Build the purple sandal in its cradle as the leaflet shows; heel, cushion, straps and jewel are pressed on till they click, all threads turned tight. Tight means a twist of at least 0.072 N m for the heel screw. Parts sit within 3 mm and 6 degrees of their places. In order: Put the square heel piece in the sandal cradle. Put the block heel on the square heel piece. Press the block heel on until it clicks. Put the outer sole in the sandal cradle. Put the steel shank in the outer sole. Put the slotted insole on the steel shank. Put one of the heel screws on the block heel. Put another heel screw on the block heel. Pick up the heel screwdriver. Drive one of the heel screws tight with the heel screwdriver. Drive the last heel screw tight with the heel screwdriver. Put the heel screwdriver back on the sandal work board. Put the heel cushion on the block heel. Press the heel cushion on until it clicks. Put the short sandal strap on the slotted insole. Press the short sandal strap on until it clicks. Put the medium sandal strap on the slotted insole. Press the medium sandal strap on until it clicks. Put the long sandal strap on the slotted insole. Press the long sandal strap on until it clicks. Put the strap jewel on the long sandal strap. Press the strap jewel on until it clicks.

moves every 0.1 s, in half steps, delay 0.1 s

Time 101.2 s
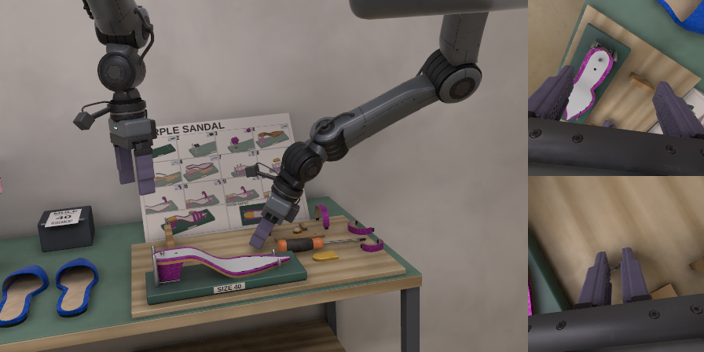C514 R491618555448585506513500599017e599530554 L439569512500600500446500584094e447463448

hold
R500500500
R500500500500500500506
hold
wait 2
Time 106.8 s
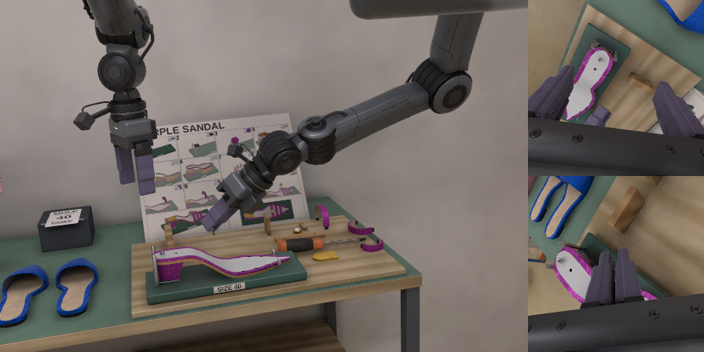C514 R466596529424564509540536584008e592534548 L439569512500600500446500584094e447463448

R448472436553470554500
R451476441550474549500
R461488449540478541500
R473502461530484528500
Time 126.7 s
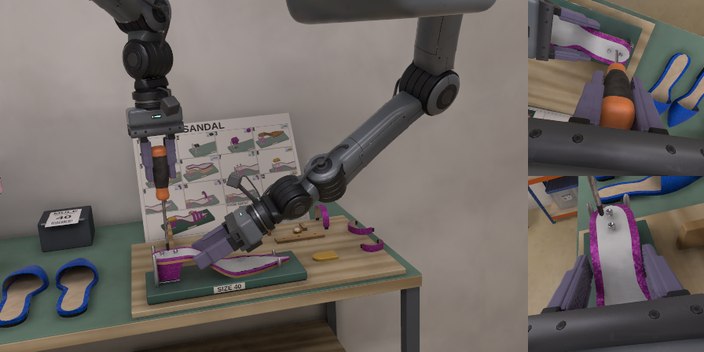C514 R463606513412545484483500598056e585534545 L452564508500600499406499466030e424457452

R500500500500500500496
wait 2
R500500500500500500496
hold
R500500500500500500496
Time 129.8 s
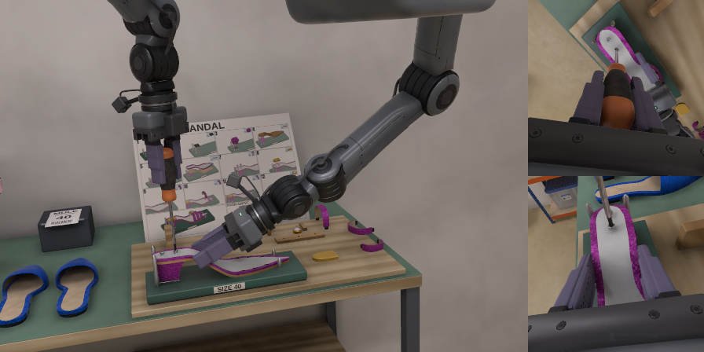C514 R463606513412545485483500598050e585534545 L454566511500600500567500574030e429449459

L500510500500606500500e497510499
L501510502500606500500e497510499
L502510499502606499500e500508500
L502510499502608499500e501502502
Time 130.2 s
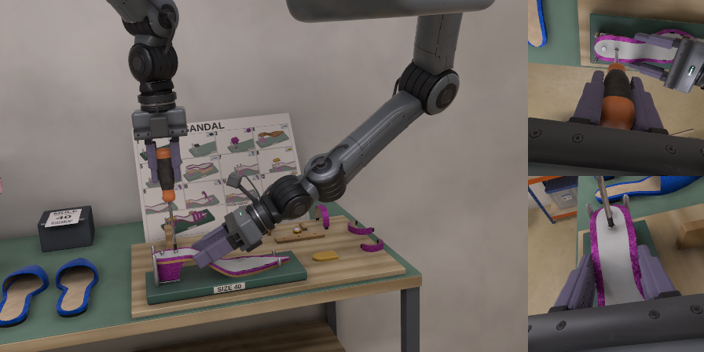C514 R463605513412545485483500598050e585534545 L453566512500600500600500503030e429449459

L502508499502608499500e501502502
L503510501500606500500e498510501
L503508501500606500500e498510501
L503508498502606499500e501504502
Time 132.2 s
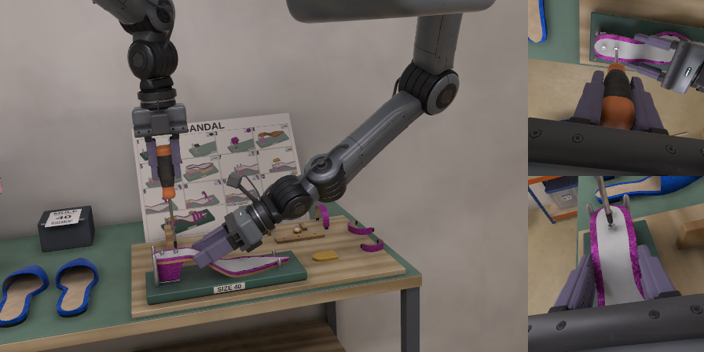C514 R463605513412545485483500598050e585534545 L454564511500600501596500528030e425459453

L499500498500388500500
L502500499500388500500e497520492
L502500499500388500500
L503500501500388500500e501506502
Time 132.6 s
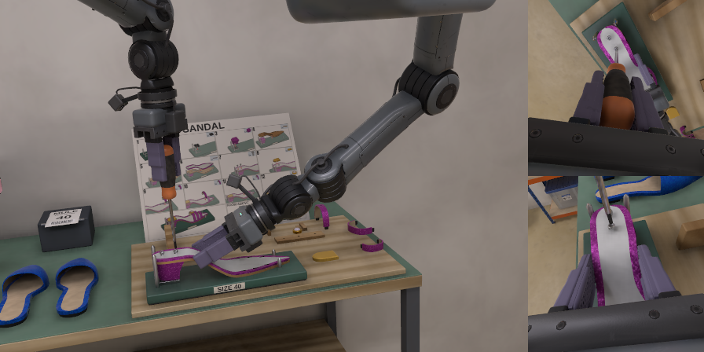C514 R463606513412545485483500598050e585534546 L454564511500600501541500591030e424466451

L502500499500388500500e501502502
L501498502500388500500e501496502
L500500500500388500500e501500502
L501500502500388500500e501500502
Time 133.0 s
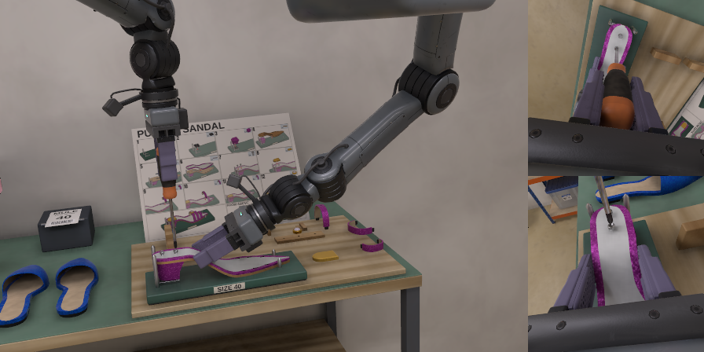C514 R463605513412545484483500598050e585534545 L454564511499600500457499590030e424467451

L503500501500388500500e501498502
L501498502500388500500e501494502
L501500502500388500500e501494502
L501500502500388500500e500502500
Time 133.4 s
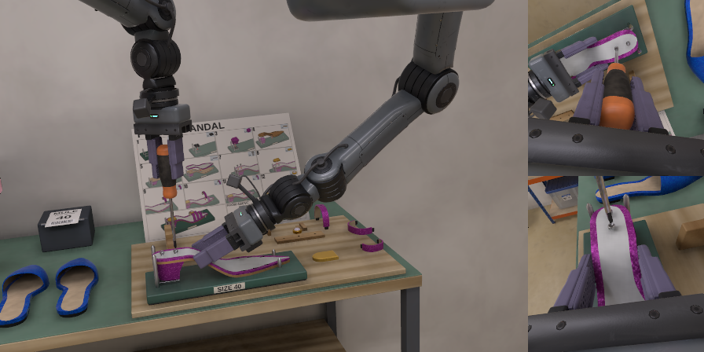C514 R463605513412545484483500598050e584533545 L454564511499600500403499526030e424466451

L500500500500396500500e500494504
L500500500500436500500
L498498501500478500500
hold
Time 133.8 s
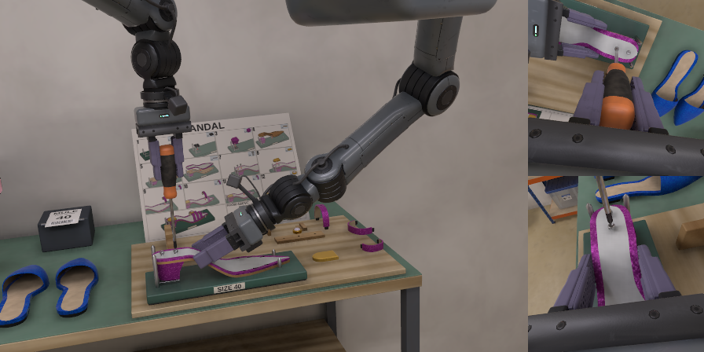C514 R463605513412545485483500598050e585535546 L455564511499600499406499467030e425466452

hold
L500504500
L500510500
L500512500
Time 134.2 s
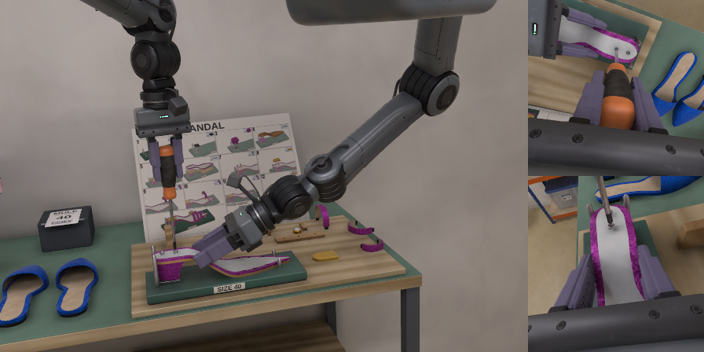C514 R463606513412545485483500598050e585534546 L454565511499600499406499466030e425466452

L500510500500508500500
L500508500500544500500
L501508497500584500500e504482510
L501508497500602500500e505476511
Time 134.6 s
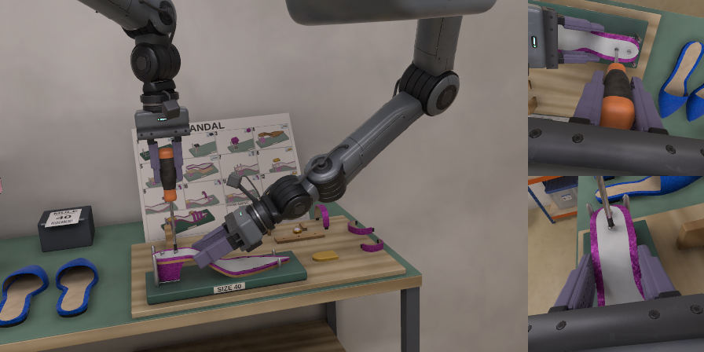C514 R463605513412545485483500598050e585534546 L454566512500600499401500489030e425466453

L501508497501606502500e505476511
L501508497501606502500e503474512
L499508498500608500500e504478510
L499508498500606500500e503476508
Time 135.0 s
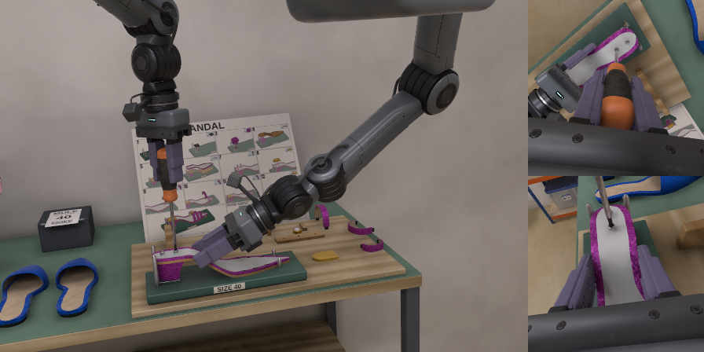C514 R463606513412545485483500598050e585534545 L454566511500600499423500564030e426460455

L499508498503606501500e505474508
L499508498501608502500e506472510
L500508500501608502500e512474516
L500508500501606502500e510476512
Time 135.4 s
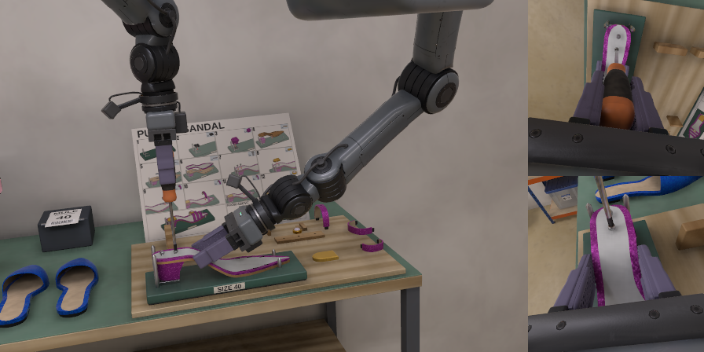C514 R463606513412545485483500598050e584533545 L454566511500600500493500600030e428453457

L500508500502606499500e507486507
L499508498502606499500e500496500
L500508500501606502500e495508496
L500508500501606502500e501502502
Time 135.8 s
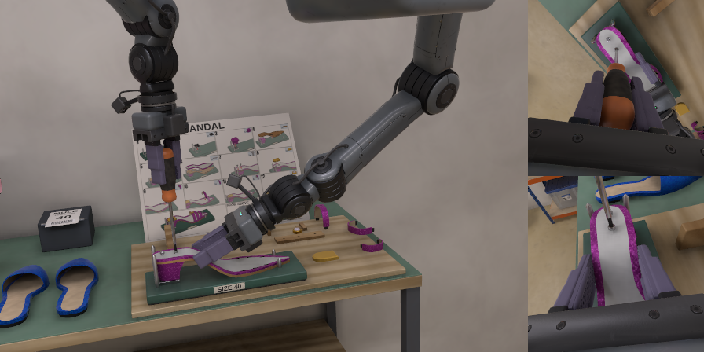C514 R463605513412545485483500598050e585534545 L454566511500600500567500574030e429449459

L500508500500606500500e500502500
L500508500502608499500e500504500
L500508500502608499500e500504500
L501508502500606500500e503500505
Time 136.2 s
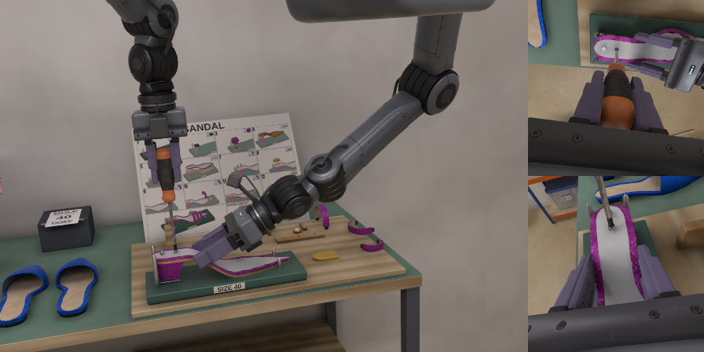C514 R463606513412545485483500598050e585534545 L453566511500600500600500502030e429449459

L503508501500606500500e503504505
L503508501500606500500e496510498
L502508499502606499500e501506502
L502508499502608499500e502502503
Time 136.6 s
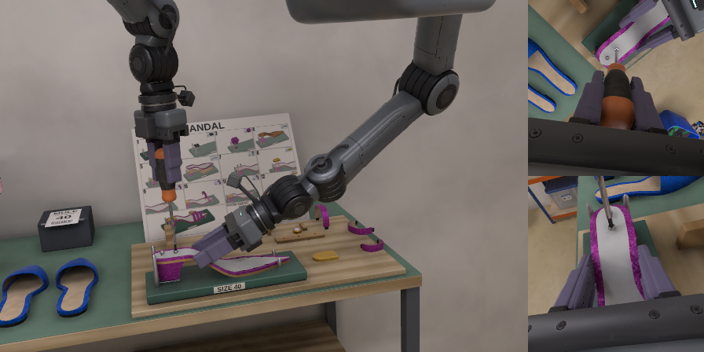C514 R463605513412545485483500598050e585534546 L454566512500600500571499430030e430449460

L502508499500600500500e502502503
L502508499501562502500e502504503
hold
hold
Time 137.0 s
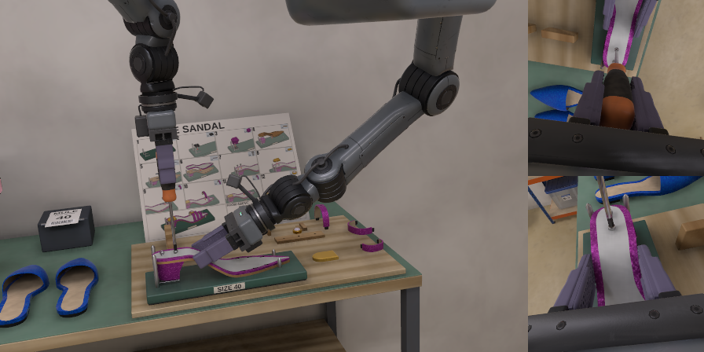C514 R463606513412545485483500598050e585534546 L454566512500600500521499402030e430449460

hold
L502500499500490500500
L502494499500472500500
L500490500500438500500
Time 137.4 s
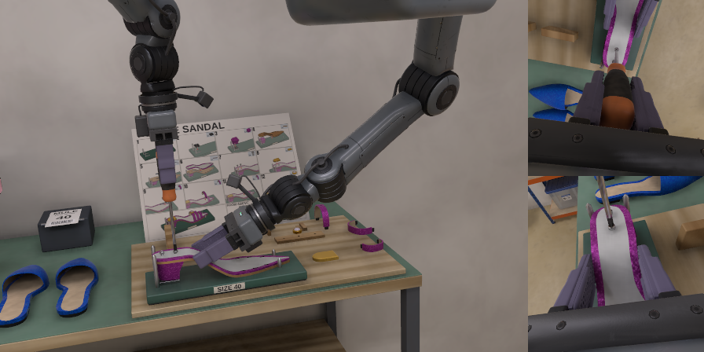C514 R463605513412545485483500598050e585534546 L454566512500600500527500404030e430449460

L499492498502404499500
L499496498500390500500
L499500498500388500500
L498500501501388502500
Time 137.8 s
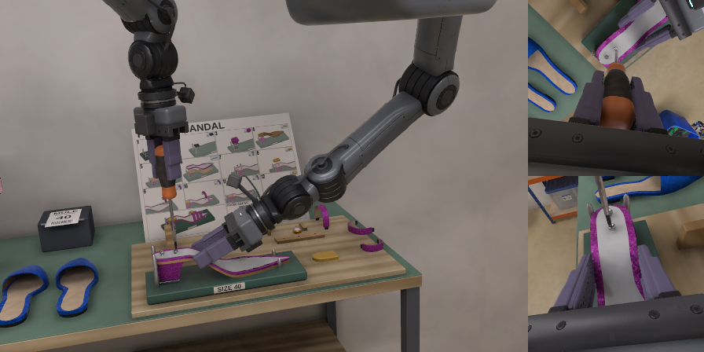C514 R463605513412545485483500598050e585534546 L454564512500600500584500446030e427453456

L499500498500390500500e493524488
L499500498500388500500
L499500498500388500500
L502500499500388500500
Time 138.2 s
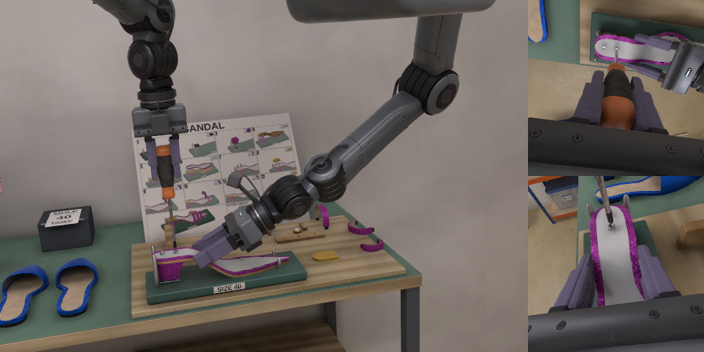C514 R463605513412545484483500598050e585534546 L454564511500600501596500529030e425460453

L502500499500388500500e496522490
L502500499500388500500
L502500499500388500500
L502500499500388500500e501506502
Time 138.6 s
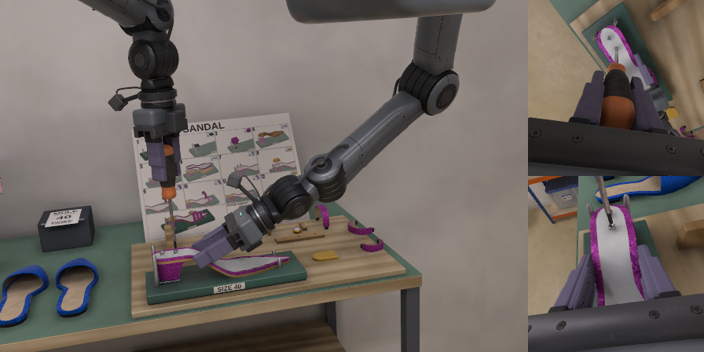C514 R463605513412545484483500598050e585534546 L454564511500600500541500591030e424466451

L500500500500388500500e501500502
L501498502500388500500e501496502
L502502499500388500500e501500502
L501500502500388500500e501500502
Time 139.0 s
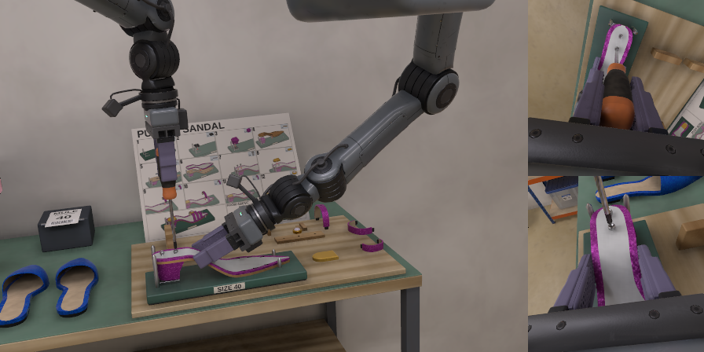C514 R463605513412545484483500598050e585534545 L454564511499600500457500590030e424467451

L503500501500388500500e501496502
L501498502500388500500e501502502
L501500502500388500500e502496506
L501500502500388500500
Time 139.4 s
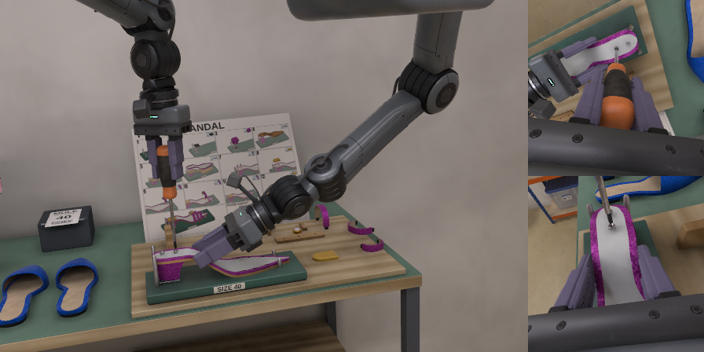C514 R463606513412545485483500598050e584533545 L454565511500600500403500526030e424467451

L499498503500396500500e501498502
L500500500500434500500e501486502
hold
hold
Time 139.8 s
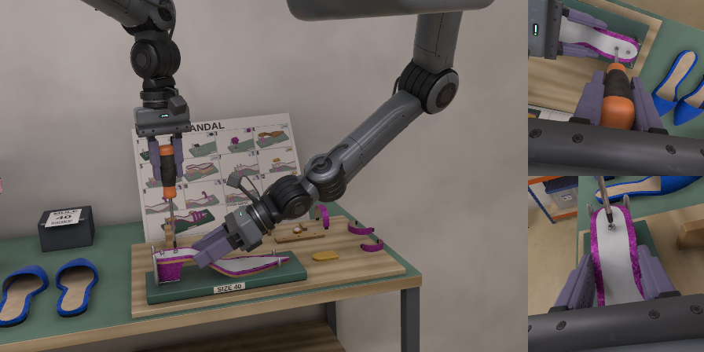C514 R463605513412545484483500598050e584533545 L454564511500600500406499466030e425466452

hold
L500504500
L500508500
L500510500
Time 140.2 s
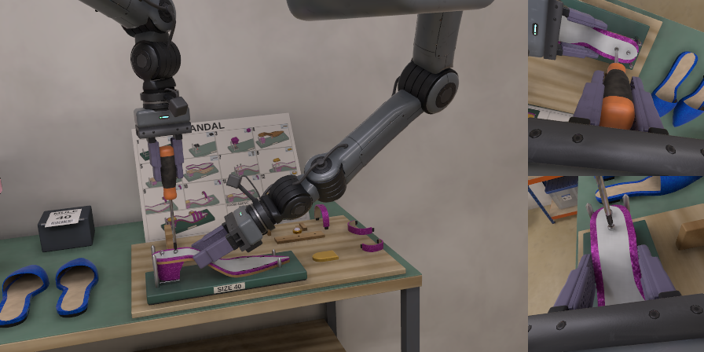C514 R463605513412545485483500598050e584533545 L454565511500600499406499466030e425466452

L500510500500506500500
L500508500500544500500
L499508498500584500500e502482506
L501508497500602500500e503476508
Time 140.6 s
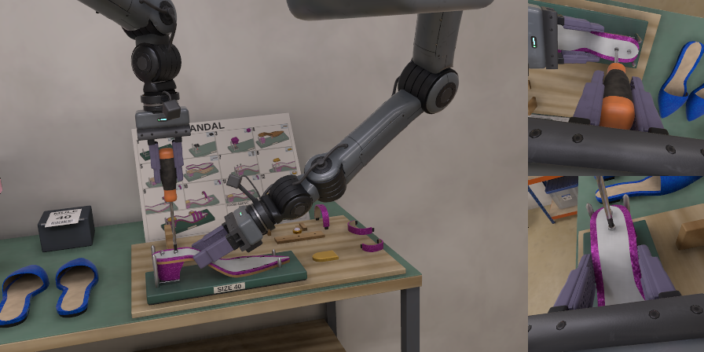C514 R463606513412545484483500598050e584533545 L454566512500600499401500489030e425466453

L501508497500606500500e504478507
Re501500502 L501508497501608502500e504474510
L501508497500608500500e505472511
L499508498500606500500e507476512
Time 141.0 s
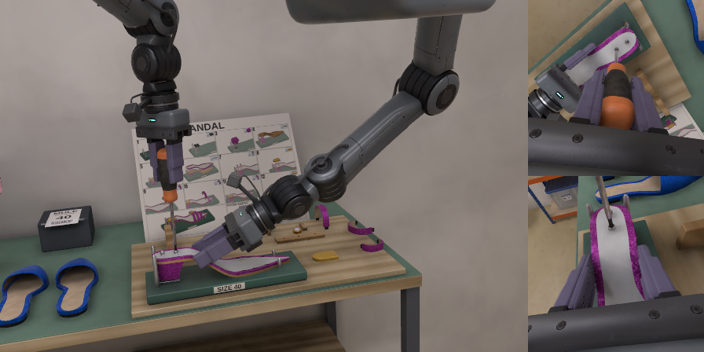C514 R463605513412545484483500598050e585534546 L454566511499600499423500564030e426460455

L499508498500606500500e506476510
L499508498502606499500e509474511
Re499500498 L499508498503606501500
L499508498501608502500
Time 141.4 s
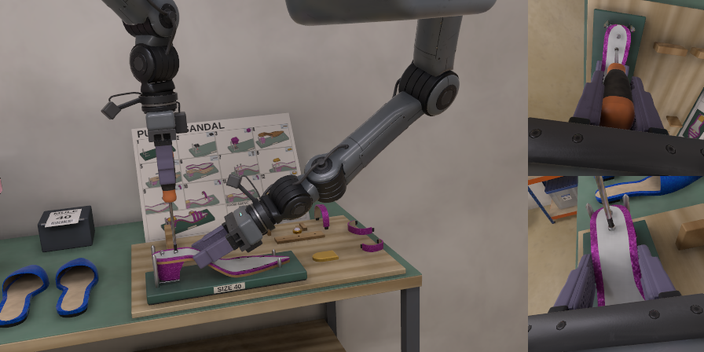C514 R463606513412545485483500599050e585534546 L454566511500600500493500600030e428453457

L500508500501608502500e504492507
L498508501500606500500
L498508501502606499500e499504498
L500508500502606499500e499504498
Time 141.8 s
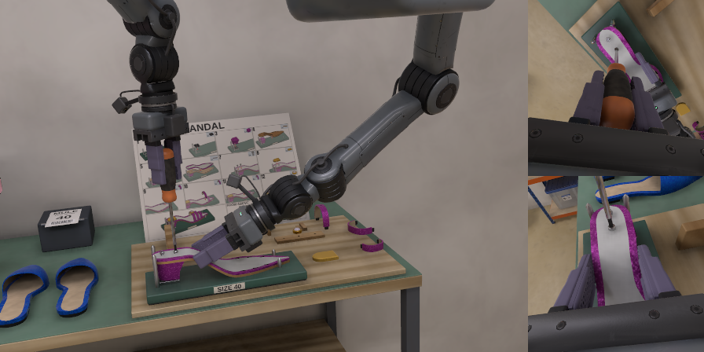C514 R463605513412545485483500598050e585534545 L454566511500600500568500574030e430449459

L500508500503606501500e499506498
L501508502501606502500e496508498
L501508502500606500500e496508498
L500508500500606500500e502500503
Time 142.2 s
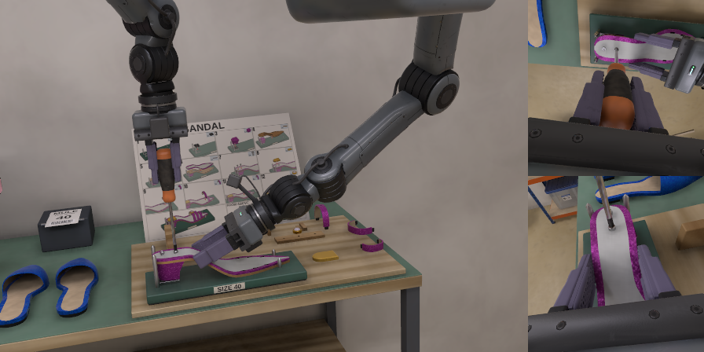C514 R463605513412545485483500598050e585534545 L454566511500600500600500502030e429449459

L502506499502606499500e500504500
L503506501502608499500e500504500
L503506501500606500500e503502505
L503506501500606500500e497510499
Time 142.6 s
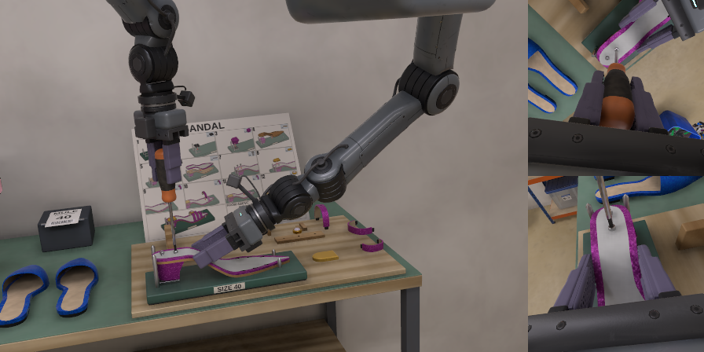C514 R463606513412545485483500598050e585534545 L454566512500600500571500429030e430449459

L502506499500600500500
L500506500500562500500
L500506500500522500500
hold
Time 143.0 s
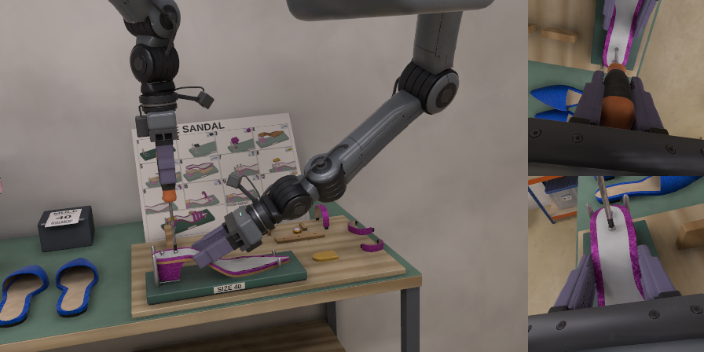C514 R463605513412545485483500598050e585533545 L454566512500600499521499402030e430448460

hold
L501500497502488499500
L501492497502470499500
L500490500500438500500
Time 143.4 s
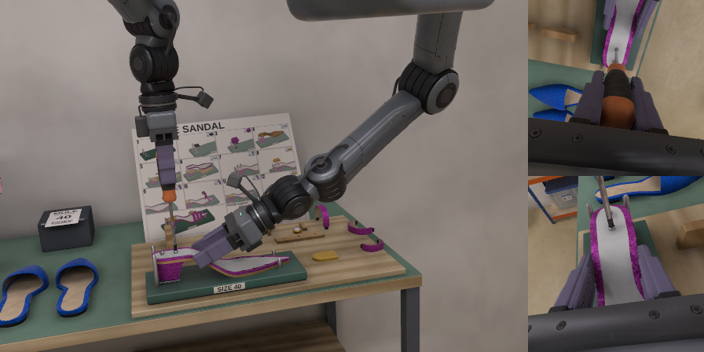C514 R463605513412545484483500598050e584533545 L454566512500600500527500404030e430449460

L498492501500406500500
L497496499500390500500
L499500498500388500500
L500500500500388500500
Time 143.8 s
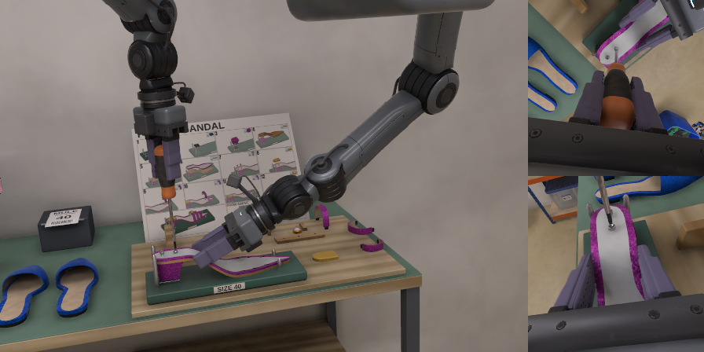C514 R463605513412545485483500598050e585533545 L454564512500600500584500446030e427453456

L500500500500388500500
L499500498500388500500e493524488
L501500497500388500500
L502500499500390500500
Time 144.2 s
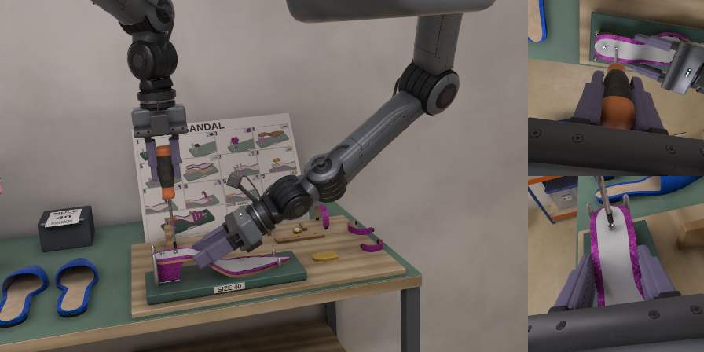C514 R463606513412545485483500599050e585534545 L454565511500600501596500529030e425460453

L501500497500388500500
L502500499500388500500
L502500499500388500500e500520496
L500500500500388500500e501502502
